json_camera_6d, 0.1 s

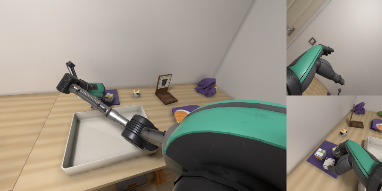R -273 -17 650, -35 32 88, 89 -19 42, 30, tips 14 16 124, 15 78 125, 6 44 74, -10 41 66, -22 39 59. L -496 -133 0, 44 -52 73, 86 48 -17, 96, tips 15 12 123, 21 -106 124, 4 -106 125, -13 -107 122, -28 -104 102. Base. Head -48 31. Camera 1287, 11 -80 -59
{"right": {"position": [-0.273, -0.017, 0.650], "rotation": [-0.307, -0.926, 0.220, 0.887, -0.194, 0.419], "gripper": 0.030, "thumb": [0.014, 0.016, 0.124], "index": [0.015, 0.078, 0.125], "middle": [0.006, 0.044, 0.074], "ring": [-0.010, 0.041, 0.066], "little": [-0.022, 0.039, 0.059]}, "left": {"position": [-0.496, -0.133, 0.000], "rotation": [0.265, -0.706, -0.657, 0.859, 0.483, -0.173], "gripper": 0.096, "thumb": [0.015, 0.012, 0.123], "index": [0.021, -0.106, 0.124], "middle": [0.004, -0.106, 0.125], "ring": [-0.013, -0.107, 0.122], "little": [-0.028, -0.104, 0.102]}, "base": [0.000, 0.000, 0.000], "head": [-0.843, 0.535]}

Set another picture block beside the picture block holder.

{"right": {"position": [-0.278, -0.010, 0.653], "rotation": [-0.311, -0.926, 0.214, 0.879, -0.195, 0.435], "gripper": 0.030, "thumb": [0.015, 0.016, 0.124], "index": [0.015, 0.078, 0.125], "middle": [0.006, 0.044, 0.074], "ring": [-0.010, 0.041, 0.066], "little": [-0.021, 0.039, 0.059]}, "left": {"position": [-0.496, -0.133, 0.000], "rotation": [0.265, -0.706, -0.657, 0.858, 0.483, -0.173], "gripper": 0.096, "thumb": [0.015, 0.012, 0.123], "index": [0.021, -0.106, 0.124], "middle": [0.004, -0.106, 0.125], "ring": [-0.013, -0.107, 0.122], "little": [-0.028, -0.104, 0.102]}, "base": [0.000, 0.000, 0.000], "head": [-0.843, 0.534]}
